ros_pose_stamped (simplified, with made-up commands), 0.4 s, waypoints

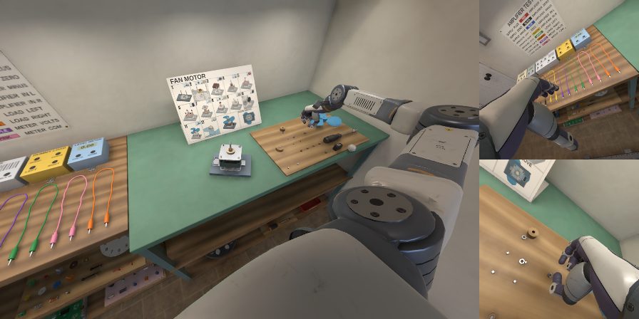R 462 -716 60, -1 2 -100, 97 -22 -1, 8, tips 17 30 107, 18 63 108, 7 44 74, -10 40 66, -21 39 59. L 381 400 304, 0 0 -100, -100 0 0, 96, tips 15 12 123, 21 -106 124, 4 -106 125, -13 -107 122, -28 -104 102. Base. Camera 115 -47 529, 55 -40 -73, -59 -81 0
right_pose: {position: {x: 0.4617, y: -0.7163, z: 0.0600}, orientation: {x: -0.782, y: -0.623, z: -0.001, w: 0.009}}
right_gripper: {position: 0.0083}
right_thumb: {thumb_x: 0.0173, thumb_y: 0.0303, thumb_z: 0.1067}
right_index: {index_x: 0.0180, index_y: 0.0634, index_z: 0.1081}
right_middle: {middle_x: 0.0065, middle_y: 0.0439, middle_z: 0.0738}
right_ring: {ring_x: -0.0097, ring_y: 0.0400, ring_z: 0.0657}
right_little: {little_x: -0.0211, little_y: 0.0389, little_z: 0.0594}
left_pose: {position: {x: 0.3805, y: 0.3999, z: 0.3042}, orientation: {x: 0.707, y: -0.707, z: 0.000, w: 0.000}}
left_gripper: {position: 0.0960}
left_thumb: {thumb_x: 0.0151, thumb_y: 0.0120, thumb_z: 0.1231}
left_index: {index_x: 0.0211, index_y: -0.1057, index_z: 0.1242}
left_middle: {middle_x: 0.0040, middle_y: -0.1062, middle_z: 0.1253}
left_ring: {ring_x: -0.0125, ring_y: -0.1069, ring_z: 0.1215}
left_little: {little_x: -0.0281, little_y: -0.1044, little_z: 0.1022}
base: {forward: 0.0000, left: 0.0000, turn_left: 0.000}

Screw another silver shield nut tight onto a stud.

right_pose: {position: {x: 0.4606, y: -0.7273, z: 0.0249}, orientation: {x: -0.771, y: -0.637, z: 0.000, w: 0.002}}
right_gripper: {position: 0.0084}
right_thumb: {thumb_x: 0.0181, thumb_y: 0.0302, thumb_z: 0.1067}
right_index: {index_x: 0.0180, index_y: 0.0635, index_z: 0.1081}
right_middle: {middle_x: 0.0065, middle_y: 0.0434, middle_z: 0.0737}
right_ring: {ring_x: -0.0098, ring_y: 0.0394, ring_z: 0.0657}
right_little: {little_x: -0.0209, little_y: 0.0389, little_z: 0.0594}
left_pose: {position: {x: 0.3804, y: 0.4002, z: 0.3040}, orientation: {x: 0.707, y: -0.707, z: 0.000, w: 0.000}}
base: {forward: 0.0000, left: -0.0001, turn_left: 0.000}
